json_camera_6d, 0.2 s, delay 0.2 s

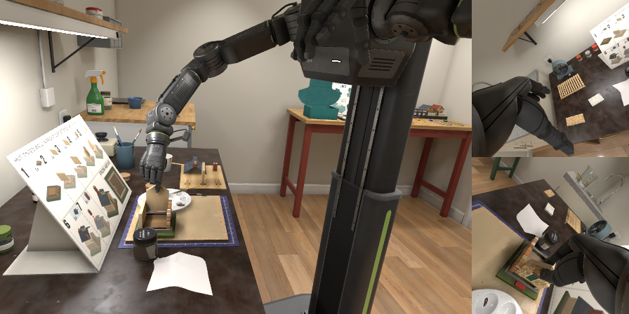R -216 84 873, -12 95 28, 8 29 -95, 0, tips 13 30 105, 14 47 106, 6 37 56, -9 35 50, -18 34 45. L 120 -126 388, -7 95 31, 92 -6 39, 81, tips 13 10 103, 18 -89 104, 3 -90 105, -11 -90 102, -24 -88 86. Base. Camera 478, 7 -95 -31
{"right": {"position": [-0.216, 0.084, 0.873], "rotation": [0.990, 0.091, 0.112, 0.081, 0.292, -0.953], "gripper": 0.000, "thumb": [0.013, 0.030, 0.105], "index": [0.014, 0.047, 0.106], "middle": [0.006, 0.037, 0.056], "ring": [-0.009, 0.035, 0.050], "little": [-0.018, 0.034, 0.045]}, "left": {"position": [0.120, -0.126, 0.388], "rotation": [-0.387, -0.313, 0.868, 0.919, -0.057, 0.389], "gripper": 0.081, "thumb": [0.013, 0.010, 0.103], "index": [0.018, -0.089, 0.104], "middle": [0.003, -0.090, 0.105], "ring": [-0.011, -0.090, 0.102], "little": [-0.024, -0.088, 0.086]}, "base": [0.000, 0.000, 0.000]}

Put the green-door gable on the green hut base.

{"right": {"position": [-0.216, 0.087, 0.873], "rotation": [0.989, 0.093, 0.112, 0.081, 0.291, -0.953], "gripper": 0.000, "thumb": [0.015, 0.039, 0.103], "index": [0.015, 0.038, 0.103], "middle": [0.006, 0.037, 0.056], "ring": [-0.009, 0.035, 0.049], "little": [-0.018, 0.033, 0.046]}, "left": {"position": [0.119, -0.125, 0.388], "rotation": [-0.386, -0.313, 0.868, 0.919, -0.057, 0.389], "gripper": 0.081, "thumb": [0.013, 0.010, 0.103], "index": [0.018, -0.089, 0.104], "middle": [0.003, -0.090, 0.105], "ring": [-0.011, -0.090, 0.102], "little": [-0.024, -0.088, 0.086]}, "base": [0.000, 0.000, 0.000]}
